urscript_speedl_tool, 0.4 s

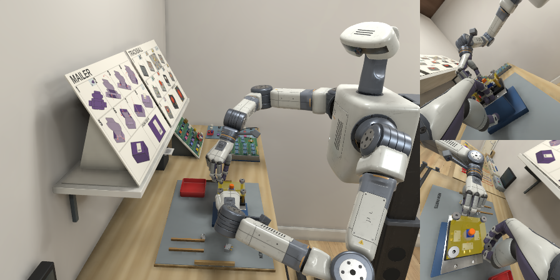R 53 586 1136, 1 100 0, -59 1 -80, 11, tips 17 33 124, 24 59 125, 6 59 125, -10 40 59, -21 40 53. L 86 644 1009, 1 81 59, -4 59 -81, 29, tips 15 -25 125, 24 -68 125, 6 -69 125, -10 -40 66, -21 -39 60. Base. Camera 1579, 1 36 93, 100 -2 0

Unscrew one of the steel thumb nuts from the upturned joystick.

speedl(in_tool([0.001, -0.001, 0.000, -0.03, -0.01, -1.19]), a=5) # right
rq_move(255) # right
set_thumb([0.000, 0.010, -0.005]) # right
set_index([-0.001, -0.004, -0.002]) # right
set_middle([0.000, -0.005, -0.004]) # right
set_ring([-0.002, 0.004, -0.006]) # right
set_little([-0.002, 0.006, -0.006]) # right
speedl(in_tool([0.000, 0.000, 0.000, 0.00, 0.00, 0.00]), a=5) # left
rq_move(218) # left
set_thumb([0.000, 0.000, 0.000]) # left
set_index([0.000, 0.000, 0.000]) # left
set_middle([0.000, 0.000, 0.000]) # left
set_ring([0.000, 0.000, 0.000]) # left
set_little([0.000, 0.000, 0.000]) # left
set_base([0.000, 0.000, 0.000])
